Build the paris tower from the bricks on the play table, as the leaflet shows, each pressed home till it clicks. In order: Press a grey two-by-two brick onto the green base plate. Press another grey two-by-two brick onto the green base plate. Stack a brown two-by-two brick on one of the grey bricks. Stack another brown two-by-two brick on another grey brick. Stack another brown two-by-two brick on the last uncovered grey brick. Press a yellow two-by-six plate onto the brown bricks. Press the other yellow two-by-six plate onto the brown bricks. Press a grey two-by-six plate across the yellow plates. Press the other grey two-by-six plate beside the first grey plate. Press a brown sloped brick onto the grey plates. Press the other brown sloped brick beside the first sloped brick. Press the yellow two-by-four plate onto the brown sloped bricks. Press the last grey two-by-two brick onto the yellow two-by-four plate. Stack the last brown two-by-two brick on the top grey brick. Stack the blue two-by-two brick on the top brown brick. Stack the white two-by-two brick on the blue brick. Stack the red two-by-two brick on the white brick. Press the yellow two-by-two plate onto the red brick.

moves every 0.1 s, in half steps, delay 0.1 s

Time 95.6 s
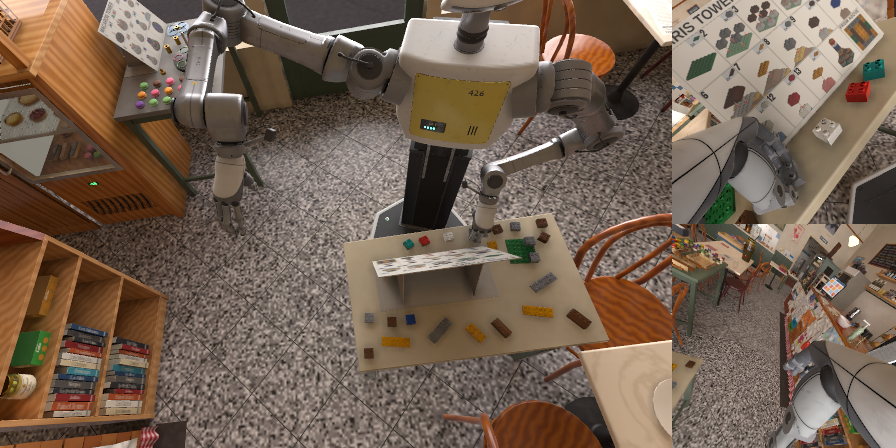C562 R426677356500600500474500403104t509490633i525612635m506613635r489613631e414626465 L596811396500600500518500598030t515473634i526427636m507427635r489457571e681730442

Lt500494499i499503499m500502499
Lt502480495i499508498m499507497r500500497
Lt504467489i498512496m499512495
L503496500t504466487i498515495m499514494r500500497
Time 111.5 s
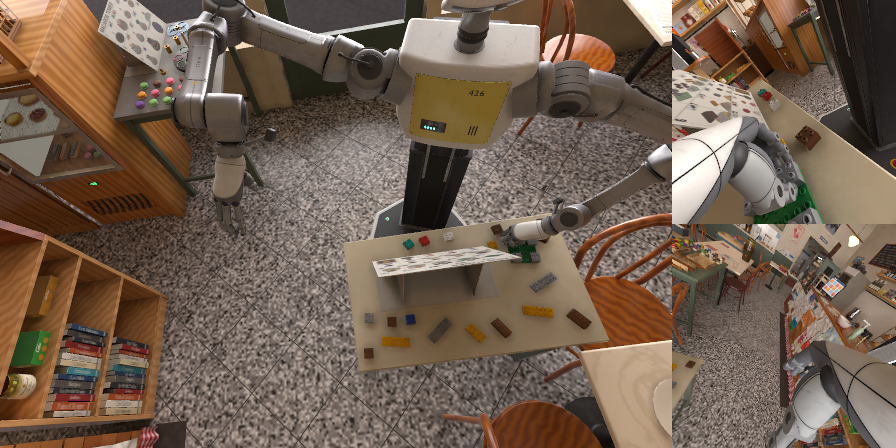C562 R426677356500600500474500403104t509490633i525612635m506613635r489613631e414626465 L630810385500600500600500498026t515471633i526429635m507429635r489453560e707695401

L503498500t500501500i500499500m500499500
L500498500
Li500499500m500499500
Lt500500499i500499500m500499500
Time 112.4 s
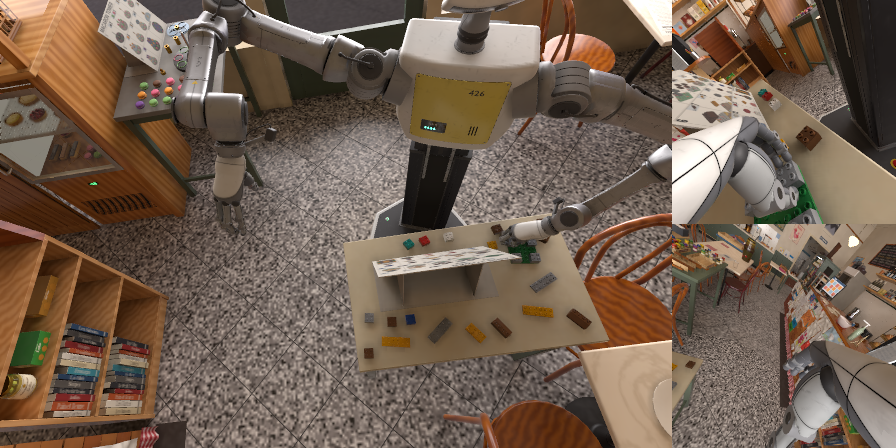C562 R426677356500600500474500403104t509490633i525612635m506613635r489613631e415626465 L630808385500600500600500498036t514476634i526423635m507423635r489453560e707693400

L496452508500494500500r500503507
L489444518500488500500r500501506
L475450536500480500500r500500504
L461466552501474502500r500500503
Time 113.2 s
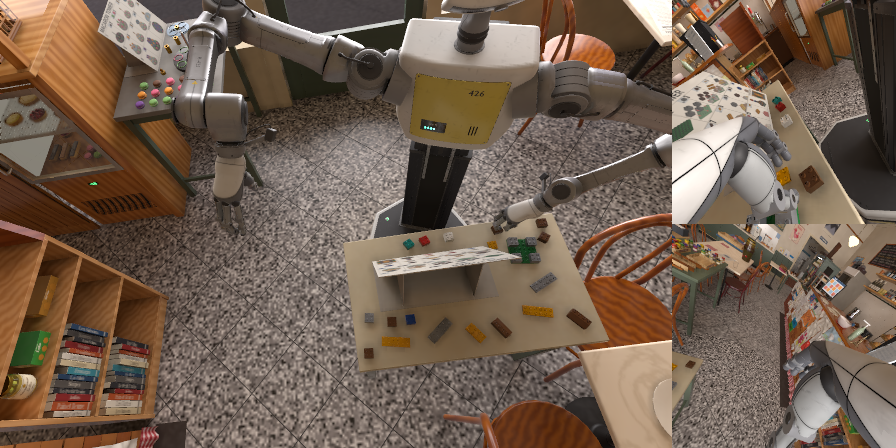C562 R426677356500600500474500403104t509490633i525612635m506613635r489613631e415626465 L620796398500600500597500522040t514477633i526422635m507421635r489457571e709690403

L495524506
L500516503
hold
hold
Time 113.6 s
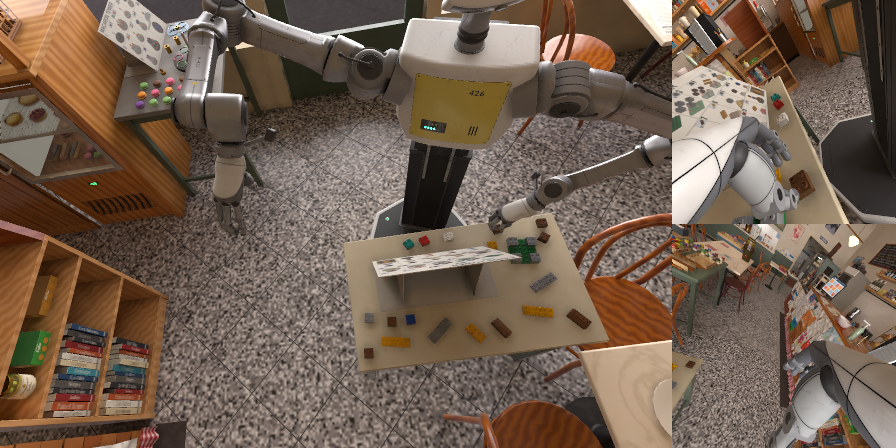C562 R426677355500600500474500403104t509490633i525612635m506613635r489613631e415626465 L619801399500600500597500525040t514477633i526422635m507421635r489457571e708694406

L501500502
hold
L501502502
L501512502
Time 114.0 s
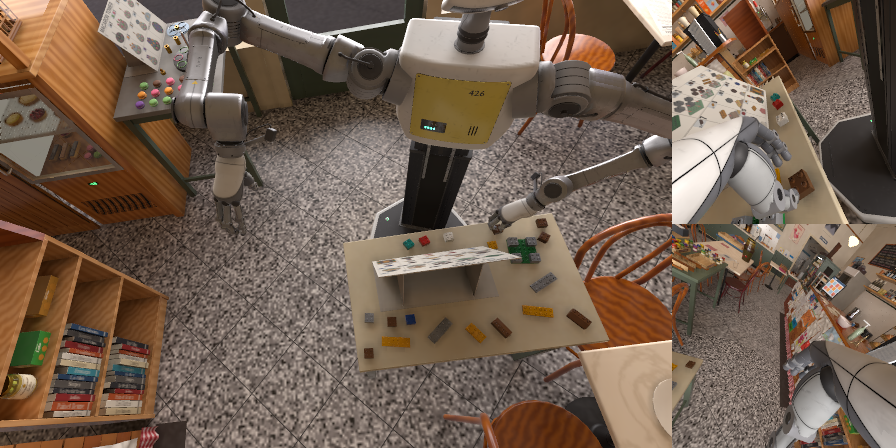C562 R426677356500600500474500403104t509490633i525612635m506613635r489613631e415626465 L619801399500600500597500524040t514477633i526422635m507421635r489457571e708694406

L500524500
L500528500
L503528500
L501526502
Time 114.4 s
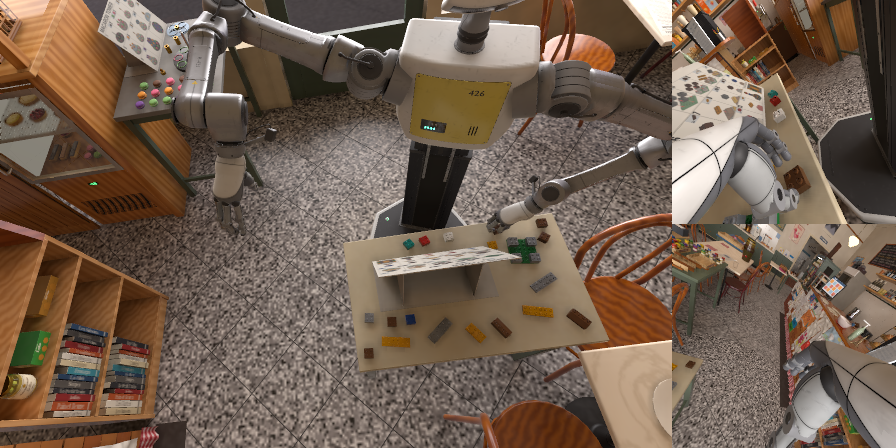C562 R426677356500600500474500403104t509490633i525612635m506613635r489613631e415626465 L619807399500600500597500524040t514477633i526422635m507421635r489457571e706698409

L501524502i500501500m500501500
L501518502t500497501i500505500m500504500
L501512502
Lt501496500i500505500m500504500
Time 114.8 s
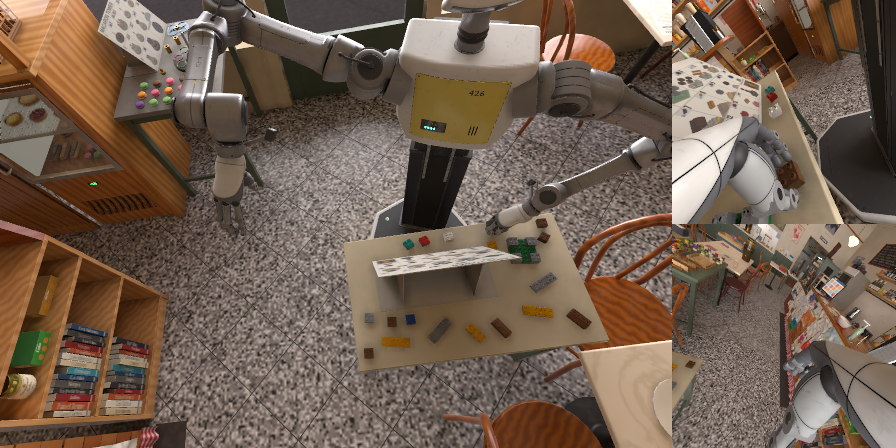C562 R426677356500600500474500403104t509490633i525612635m506613635r489613631e415626465 L619811399500600500597500524035t514476634i526425635m507424635r489457571e705702411

L501502502t501495500i500505500m500504500
Lt501495500i500505500m500504500
Lt500501500i500499500m500504500
Lt500494499i499503499m500502499
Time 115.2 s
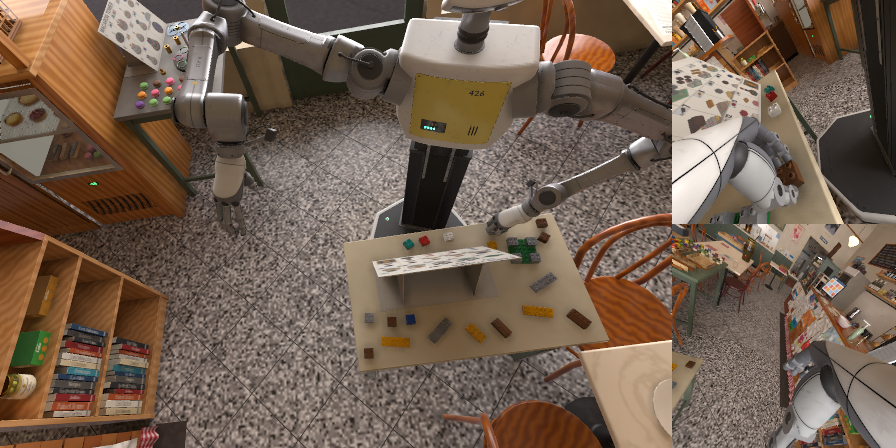C562 R426677356500600500474500403104t509490633i525612635m506613635r489613631e415626465 L619811399500600500597500524029t515473635i526428636m507428635r489457571e705702412

Lt502481495i499509497m500507497r500500497
L501498502t503468489i498515495m499512494
L501484502t503467488i498517495m499515494r500500497
L500468500t503467488i498518495r500500497
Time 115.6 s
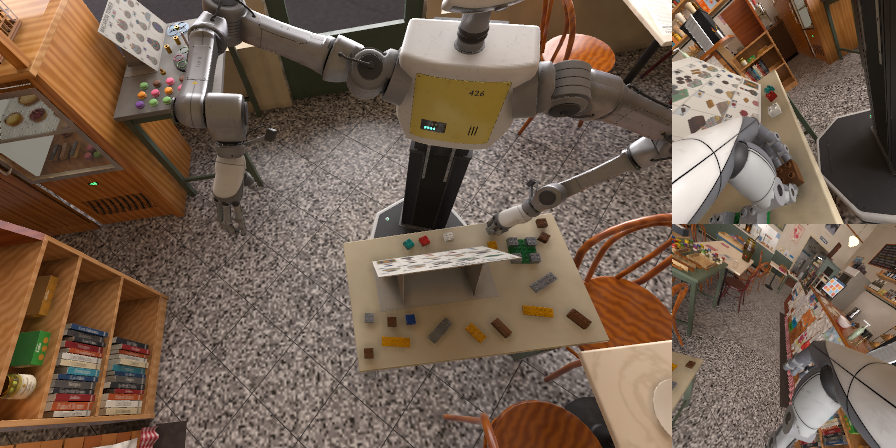C562 R426677356500600500474500403104t509490633i525612635m506613635r489613631e415626465 L619810399500600500597500525026t515471634i525429635m506428634r489457568e705701411

L503450498500504500500t503468488m500515494r500500497e514456455
L510438490500510500500t503468488r500500497e515442444
L524438469500520500500t503468488i497517494r500499497
L536446451500528500500t503468488r500499497
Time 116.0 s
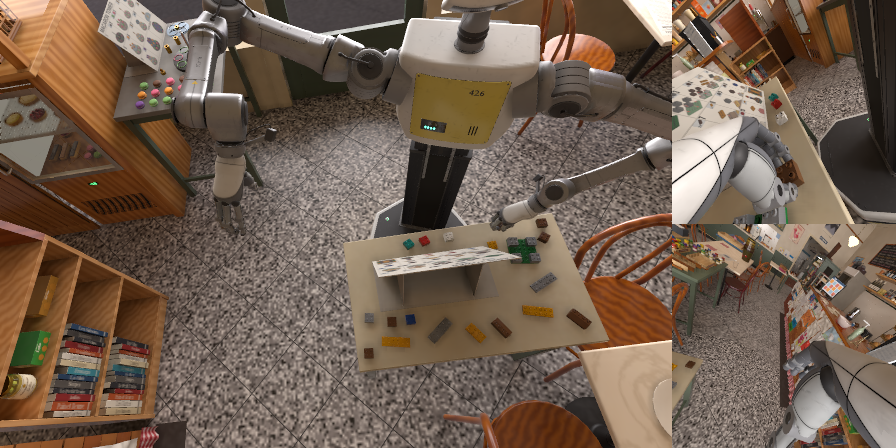C562 R426678356500600500474500403104t509490633i525612635m506613635r489613631e414626465 L622798396500600500599500517026t515471634i526429636m507429635r489456565e709689400

L542464446500528500500t503468488r500499497
L540486450500522500500t503468487r500499497
L528508467500514500500t503468487
L514522485500506500500t503468488r500499499
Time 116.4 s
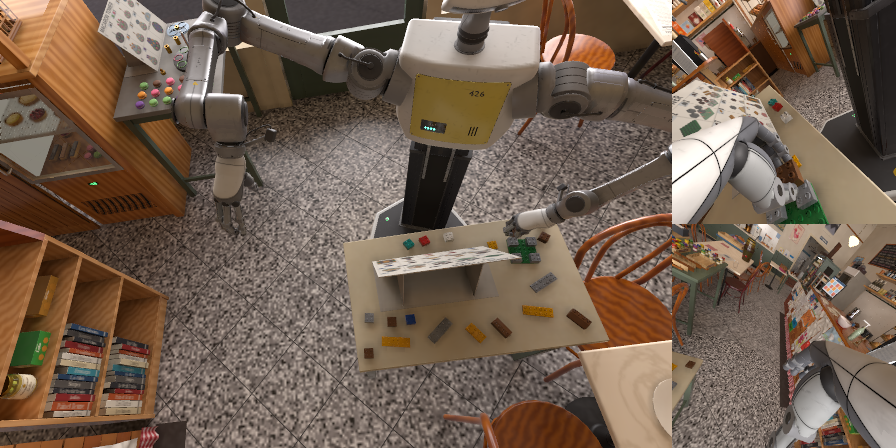C562 R426677355500600500474500403104t509490633i525612635m506613635r489613631e415626465 L629794385500600500600500500026t515471634i525429635m507429635r489455561e710681396

L506522495500502500500t503468488r500498499
L503516500t503468488
L501508502t503468488
Lt503468488
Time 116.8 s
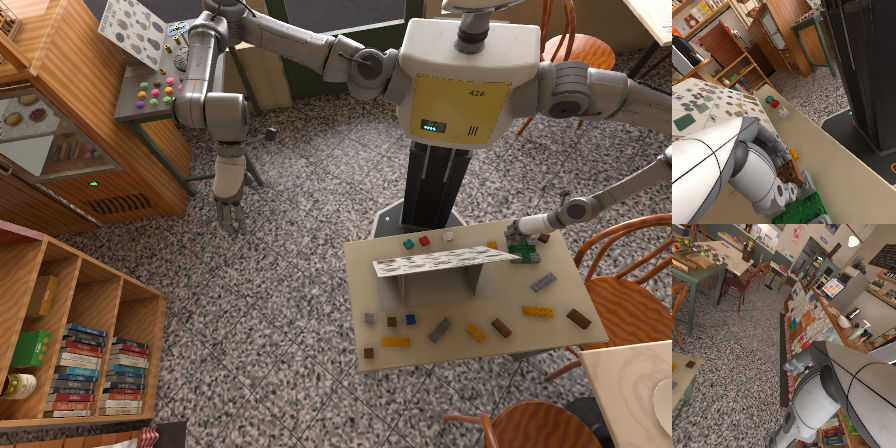C562 R426677356500600500474500403104t509490633i525612635m506613635r489613631e415626465 L630798385500600500600500499026t515471634i525429635m507429635r489453560e709684397

Lt503468488
Lt503468488
L501500502t503468488
L501510502t503468488
L500518503t503468488
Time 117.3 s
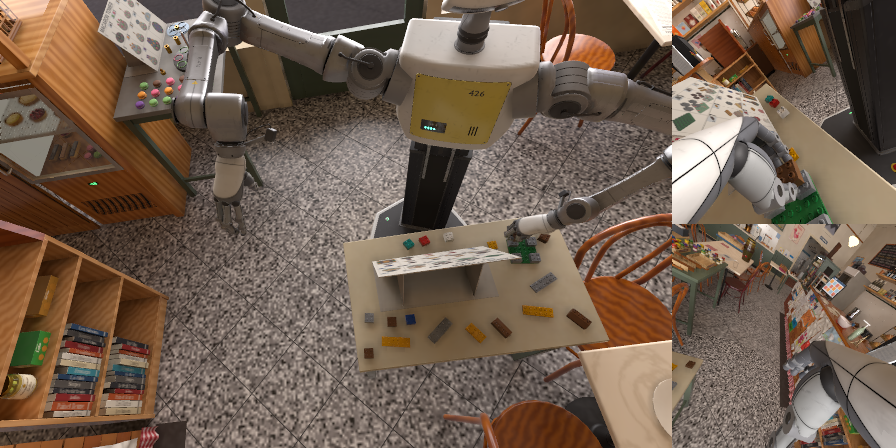C562 R426677356500600500474500403104t509490633i525612635m506613635r489613631e415626465 L630799384500600500600500499026t515471634i525429635m507429635r489453560e709685397

L501520502t503468488
L501518502t503468488
L500514500t503468488
L500510500t503468488
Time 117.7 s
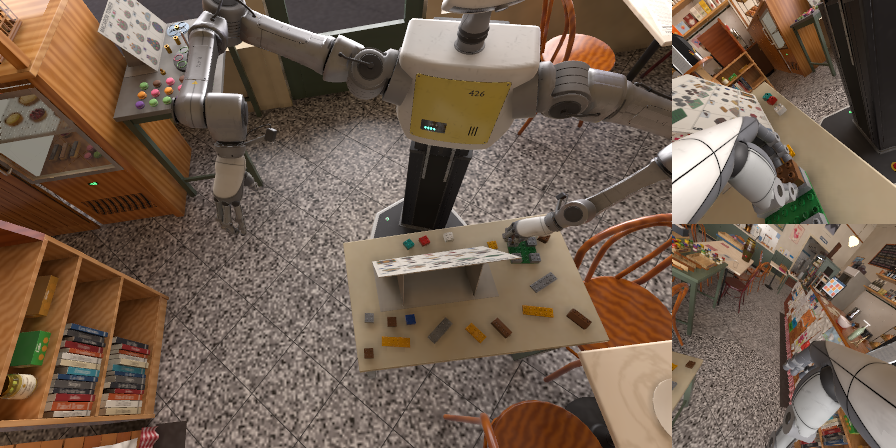C562 R426677356500600500474500403104t509490633i525612635m506613635r489613631e415626465 L630803384500600500600500499026t515471634i525429635m507429635r489453560e708689398

L501506502t503468488
Lt503468488
L498500501t503468488
L496500501t503468488
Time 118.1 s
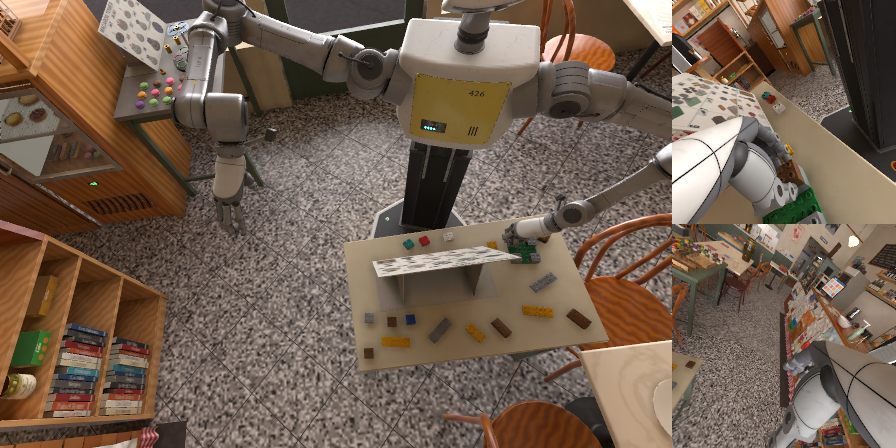C562 R426677356500600500474500403104t509490633i525612635m506613635r489613631e415626465 L630804384500600500600500499026t515471634i525429635m507429635r489453560e708690398

L499500498t503468488
L504500499t503468488
L507500502t503468488
L506500505t503468488
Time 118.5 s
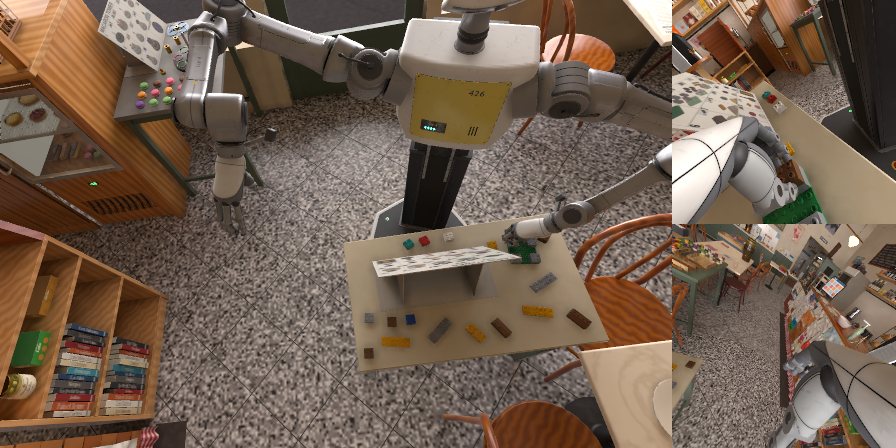C562 R426677355500600500474500403104t509490633i525612635m506613635r489613631e415626465 L630804384500600500600500499026t515471634i525429635m507429635r489453560e708690398

L502500506t503468488
L498500507t503468488
L497500502t503468488
L499500498t503468488m499515495
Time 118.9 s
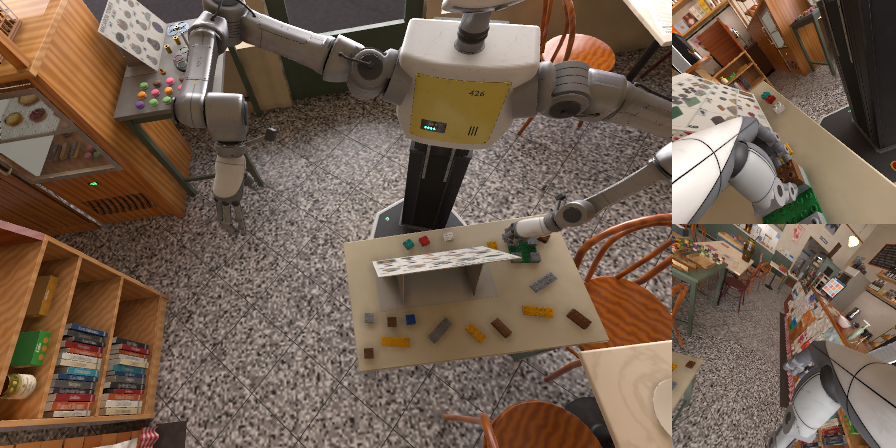C562 R426677356500600500474500403104t509490633i525612635m506613635r489613631e415626465 L630804385500600500600500499026t515471634i525429635m507429635r489453560e708690399

L500504497t503468488
L500510500t503468488
L501512502t503468488
L503512500t503468488
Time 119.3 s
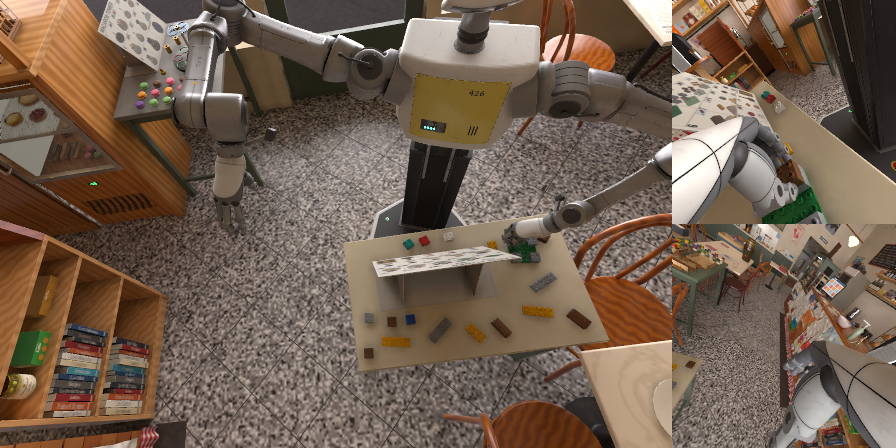C562 R426677356500600500474500403104t509490633i525612635m506613635r489613631e415626465 L630805385500600500600500499025t515471634i525430635m507429635r489453560e708691399

L502510499t503467488m499514494
Lt503467488
Lt503467488
Lt503467488
L503508500t502475492i499512496m499510496
L503502500t500491498i500504499m500504499
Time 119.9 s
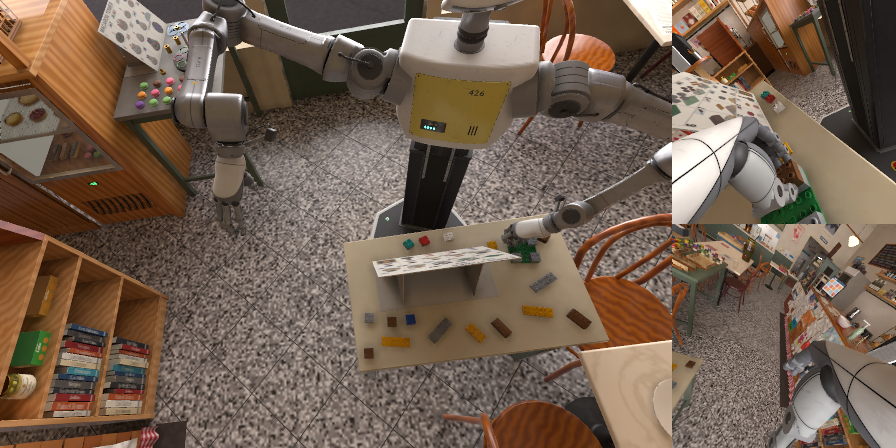C562 R426677356500600500474500403104t509490633i525612635m506613635r489613631e414626465 L630805385500600500600500499026t515471634i525430635m507429634r489453560e708691399

L503498500t500501500i499500500m501500500
L502498499i499500500m501500500
L501498502i500499500m500499500
Lt500500499i500499500
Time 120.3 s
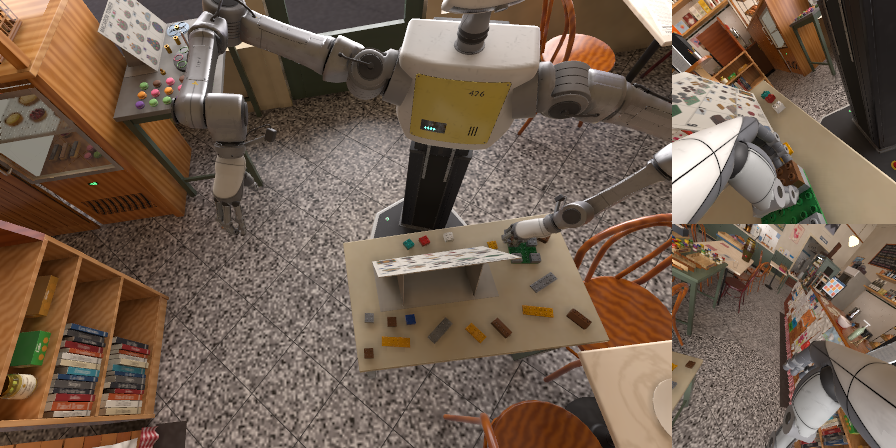C562 R426677356500600500474500403104t509490633i525612635m506613635r489613631e415626465 L630805384500600500600500499030t515474634i525429635m507428635r489453560e708690398

Lt500502500i500497500m499497500
Lt499504500i500496500m499496500
hold
Lt500501500r500502504
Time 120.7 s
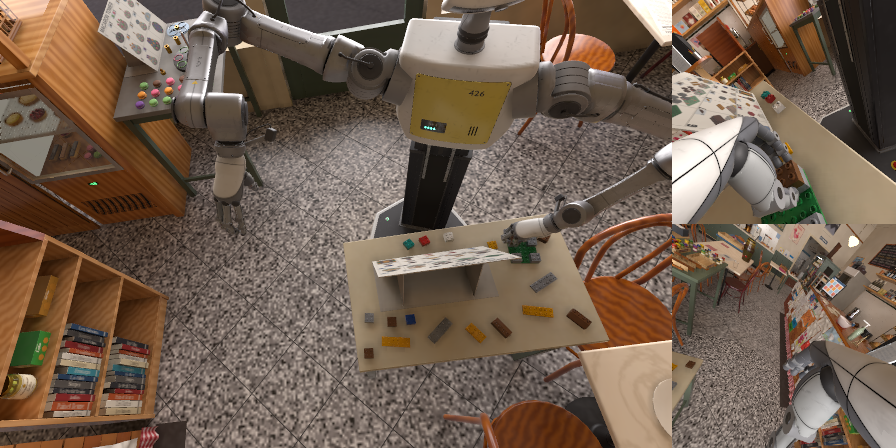C562 R426677356500600500474500403104t509490633i525612635m506613635r489613631e415626465 L630805385500600500600500499037t514477634i525425635m506424635r489453560e708690399

L500496500t500501500i500497500m500498500r500503507
L501482502r500503507
L504466502r500501506
L516452511r500501505
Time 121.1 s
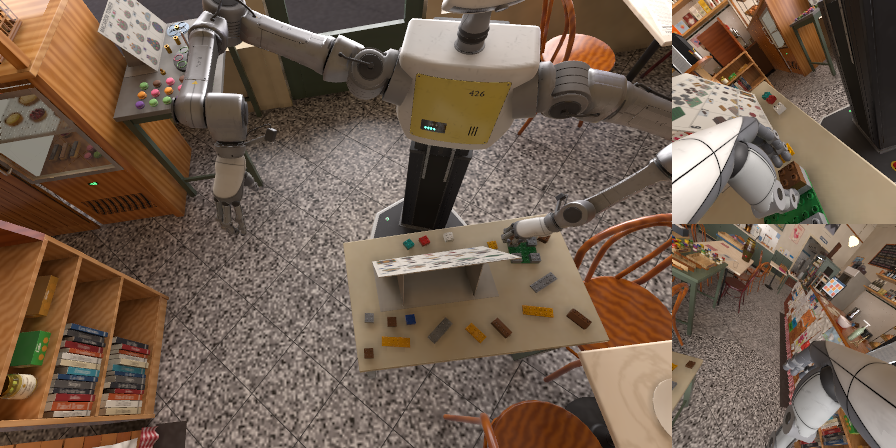C562 R426677356500600500474500403104t509490633i525612635m506613635r489613631e415626465 L630801384500600500600500499040t514478634i525422635m506422635r489456568e709687398

L531448522t500499500
L556462538500498500500m501499500
L578482551498496501500
L589496558498496501500
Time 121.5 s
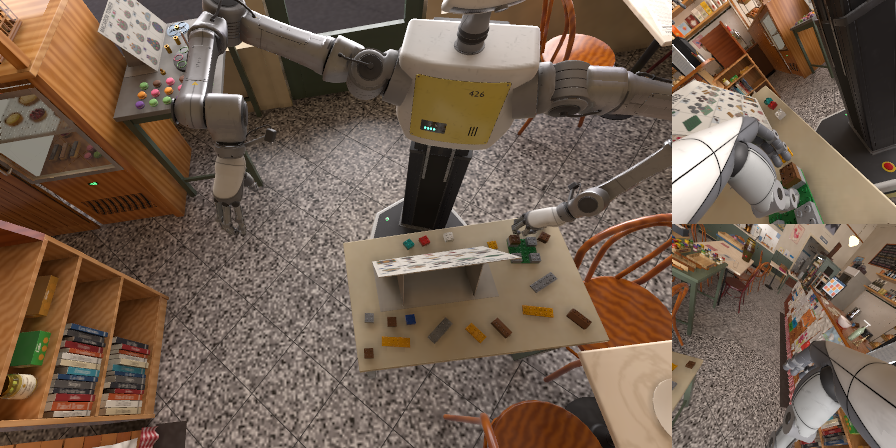C562 R426677355501600500474500403104t509490633i525612635m506613635r489613631e415626465 L641793391500600500600500501039t514477634i525422635m507421635r489457571e713676412

L590504557500496500500
L580512550
L566520541499498498500
L543528528499498498500
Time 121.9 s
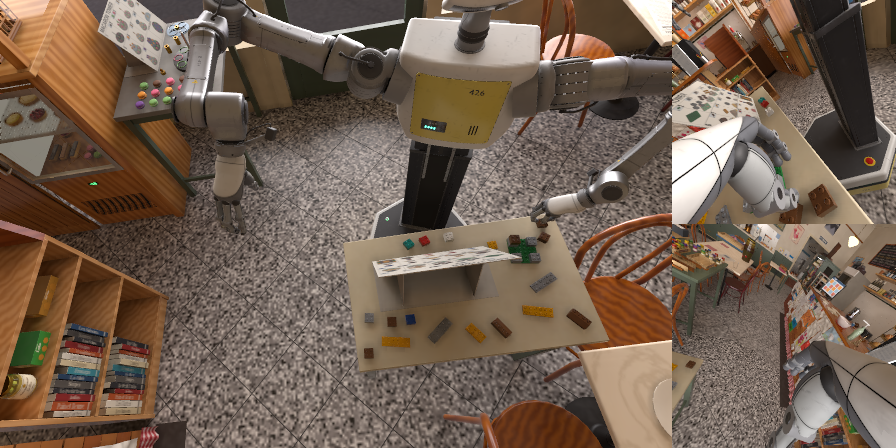C562 R426677356500600500474500403104t509490633i525612635m506613635r489613631e414626465 L658795402499600500600501503039t514477634i525422635m507421635r489457571e713672430

L524532515
L510526507
L504518502
hold
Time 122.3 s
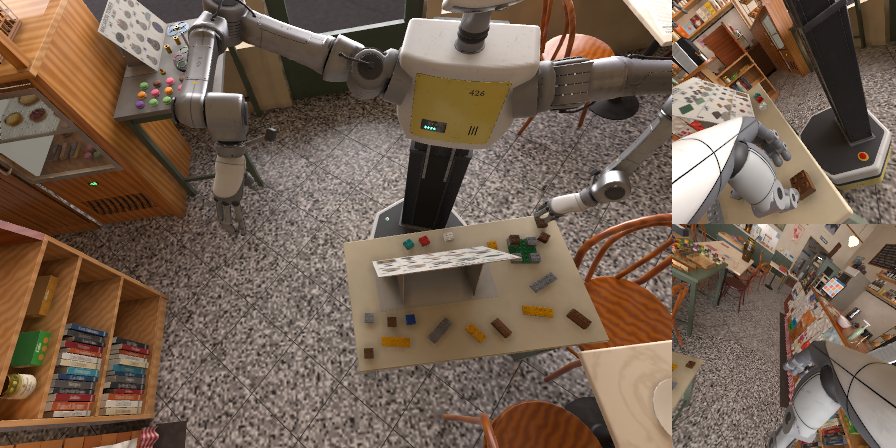C562 R426677356500600500474500403104t509490633i525612635m506613635r489613631e414626465 L661801403500600500600500503039t514477634i525422635m507421635r489457571e712676433

hold
hold
L500512503
L500524503500498500500
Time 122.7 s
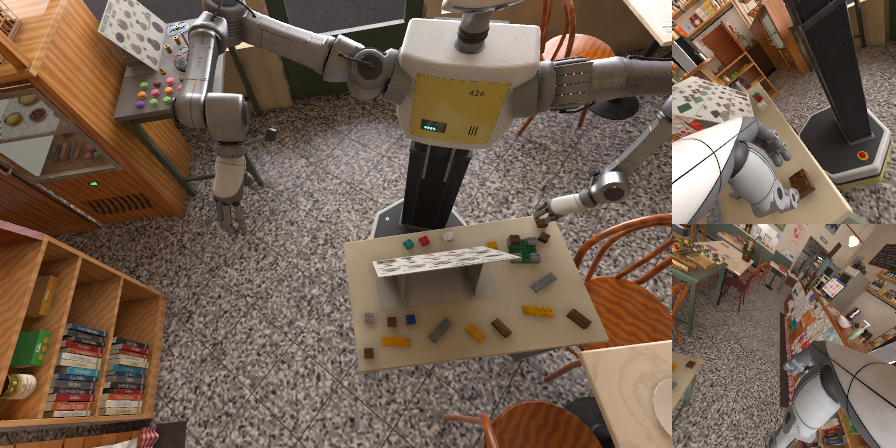C562 R426677356500600500474500403104t509490633i525612635m506613635r489613631e414626465 L661802403500600500600500503039t514477634i525422635m507421635r489457571e712678433

L500528503
L501528502
L501528502
L500524500t500499500i500501500m500501500
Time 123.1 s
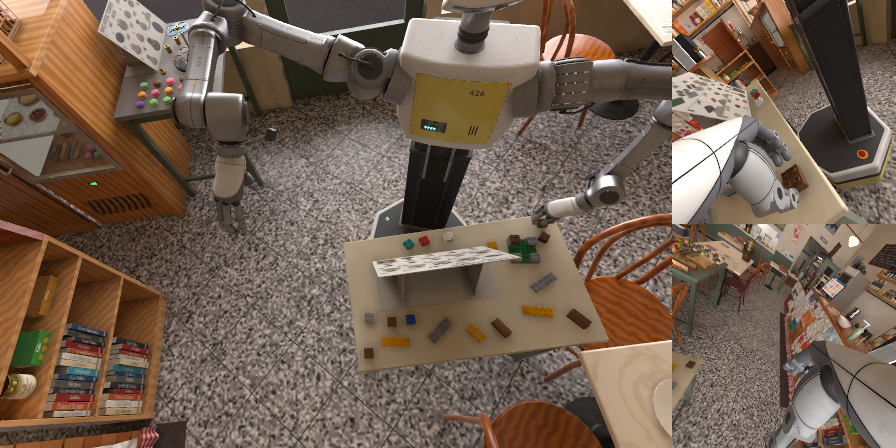C562 R426677356500600500474500403104t509490633i525612635m506613635r489613631e414626465 L661808403500600500600500504039t514477634i525422635m507421635r489457571e710684434

L498516501t501496500i500504500m500505500
L498510501
L501506502t501496500i500504500m500505500
Lt500497500i500504500m500505500
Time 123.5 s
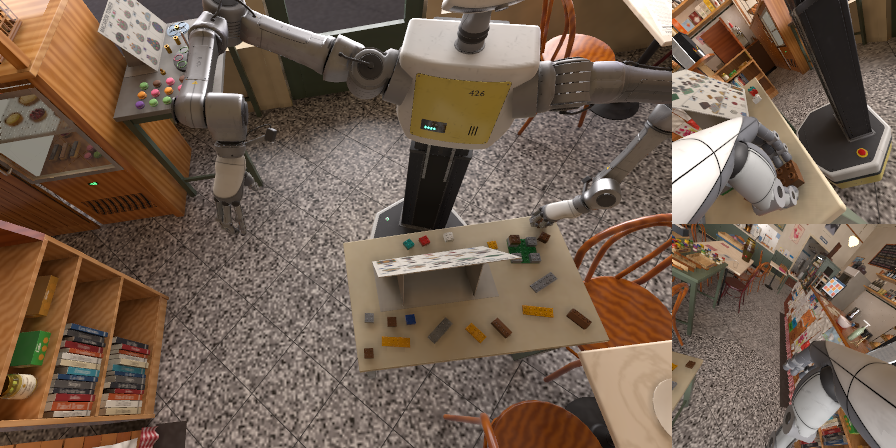C562 R426677356500600500474500403104t509490633i525612635m506613635r489613631e414626465 L661811403500600500600500504031t515473634i525426635m507426635r489457571e710687434

L501502502t500497500i500504500m500505500
Lt500502500i500505500m500499500
Lt500494499i500502499m499503499
Lt502480495i499507498m499508497r500499498
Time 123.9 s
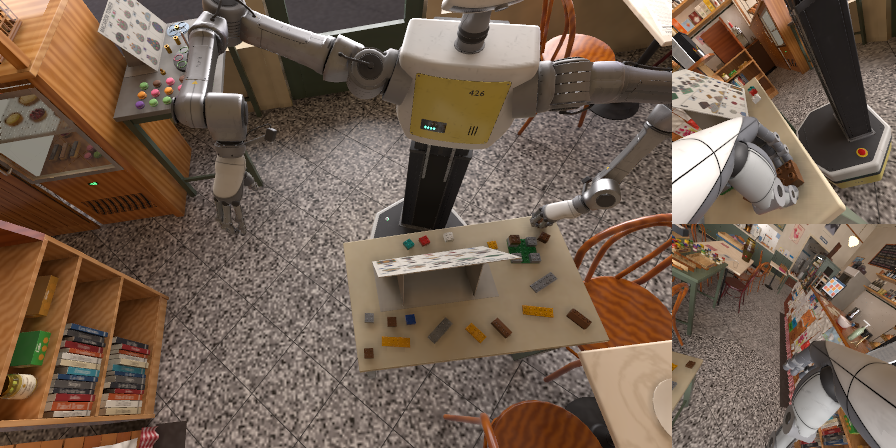C562 R426677356500600500474500403104t509490633i525612635m506613635r489613631e414626465 L661811403500600500600500504030t515474634i526429636m507427635r489457571e710687434

Lt503467489i498512496m499515494r500500497
Lt503467488i498515496m499515494r500500497
L500490500t503468488i498517495m499517493r500500497
L500472500t503468488r500500497
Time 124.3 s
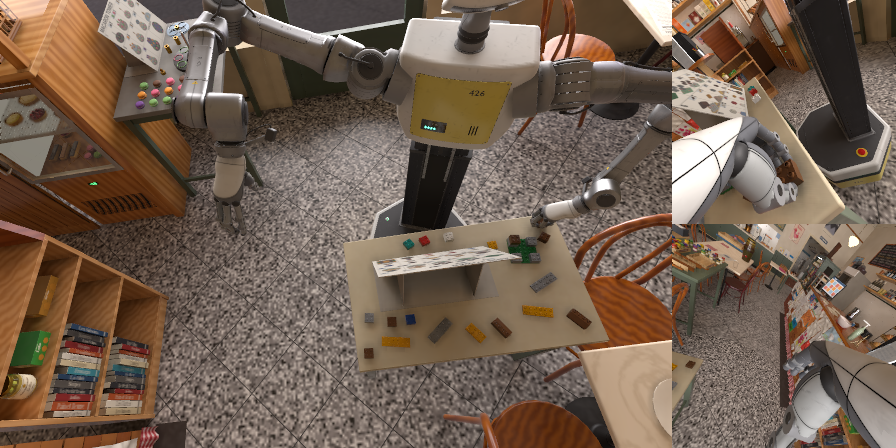C562 R426677356500600500474500403104t509490633i525612635m506613635r489613631e414626465 L661811403500600500600500504026t515470634i525428635m506428635r489457568e710686434

L495454496t503469488r500500497
L486442488t503468488r500499497
L472442469500502500500t503468488r500499497
L452454446500504500500t503468488r500499497
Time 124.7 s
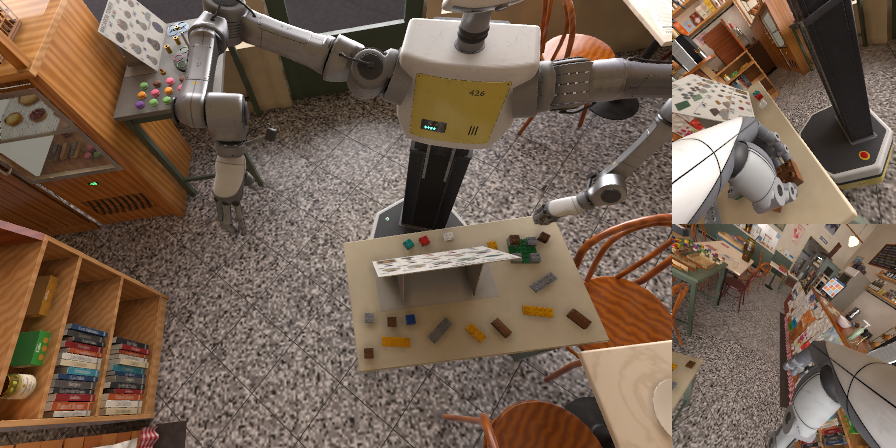C562 R426677356500600500474500403104t509490633i525612635m506613635r489613631e414626465 L658800400500600500600500503026t515470634i526429635m506429635r489456564e712676429

L437468430500504500500t503468488r500499497e505496421
L432476423501504502500t503468488e499508408
L429480423501504502500t503468488r500499498
L431482425500504503500t503468488r500499499
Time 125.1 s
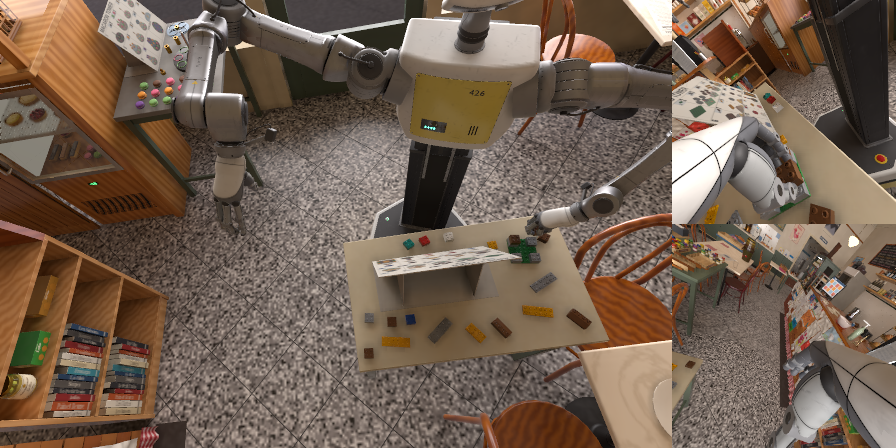C562 R426677355500600500474500403104t509490633i525612635m506613635r489613631e414626465 L643794384501600500600499500026t515470634i526429635m506429635r489455561e712677408

L436488428498504501500t502468488
L443496438500504500500t502468488
L457508452t502468488
L472522473501502502500t502468488
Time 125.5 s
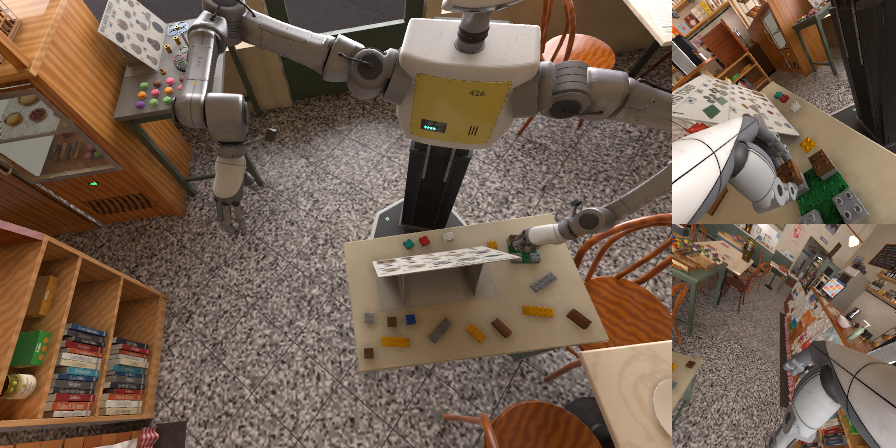C562 R426677355500600500474500403104t509490633i525612635m506613635r489613631e415626465 L631794370501600500600499498026t515470634i526429635m506429635r489454560e708681390

L487526490t502468488
L498518497t502468488
L500510500t502468488
Lt502468488
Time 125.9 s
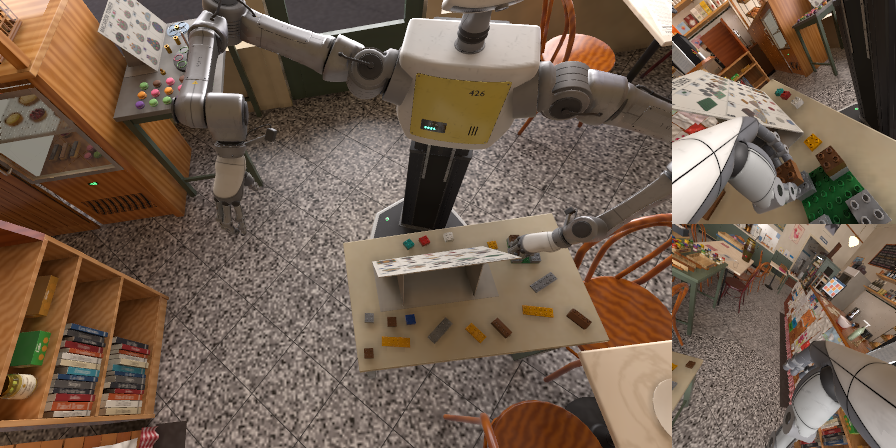C562 R426677356500600500474500403104t509490633i525612635m506613635r489613631e415626465 L629798369500600500600500498026t515470634i526429635m506429635r489454560e707686389

Lt502468488
Lt502468488
Lt502468488
L502504503t502468488
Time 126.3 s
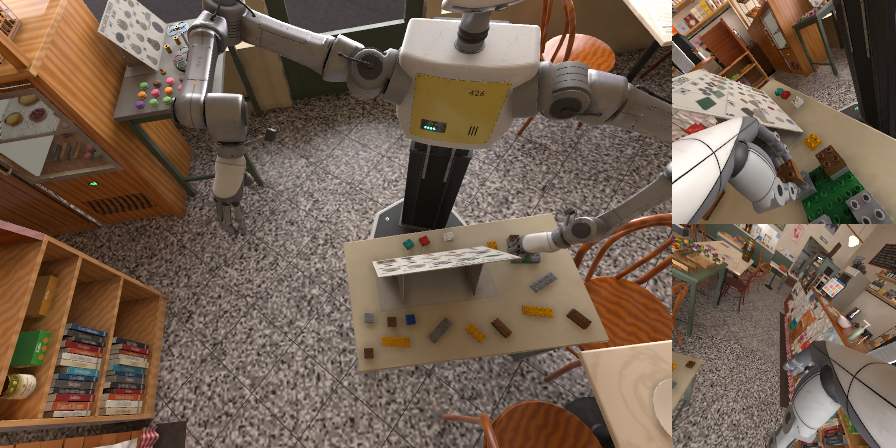C562 R426677356500600500474500403104t509490633i525612635m506613635r489613631e415626465 L629798369500600500600500497026t515470634i526429635m506429635r489454560e707686389

L502516503498502501500t502468488
L502522503t502468488
L502520503500502500500t501468488
L501516502t501468488
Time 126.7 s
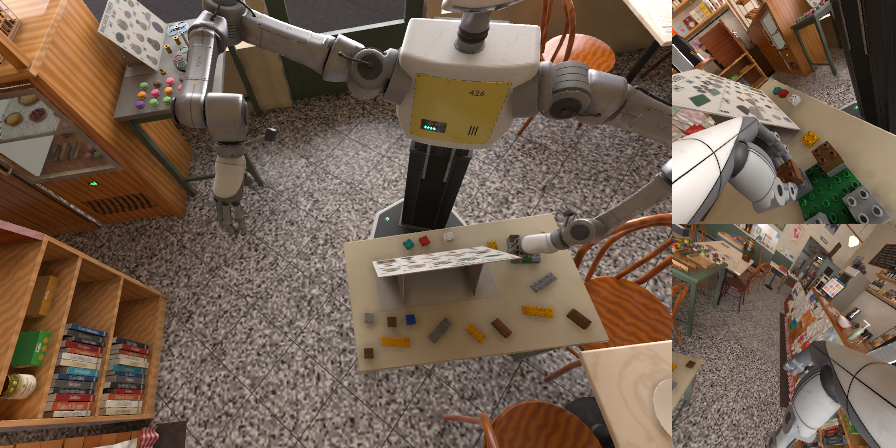C562 R426677356500600500474500403104t509490633i525612635m506613635r489613631e415626465 L630802369500600500600500496026t515470634i526429635m506429635r489454560e706689391

L500512500t501468488
L501508502t501468488
Lt501468488
L500500503t501468488
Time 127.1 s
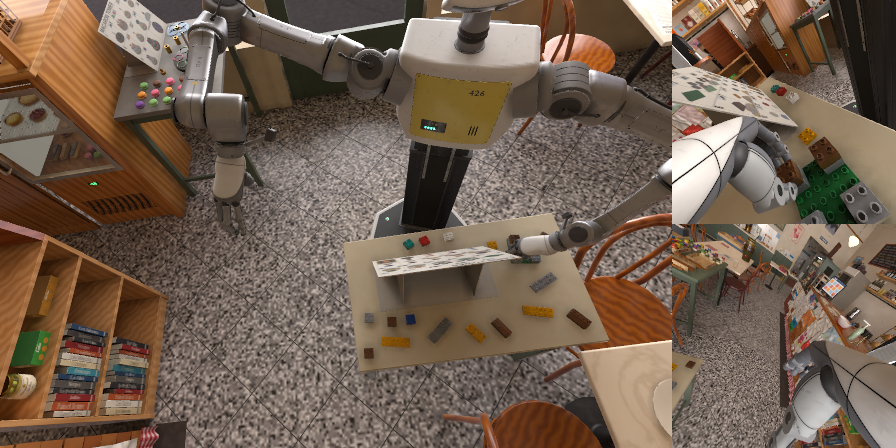C562 R426677356500600500474500403104t509490633i525612635m506613635r489613631e415626465 L630804369500600500600500496026t515470634i526429635m506429635r489454560e706691391

L497500502t501468488
L497500500t501468488m500516494
L502500496t501468488
L506500498t501468488
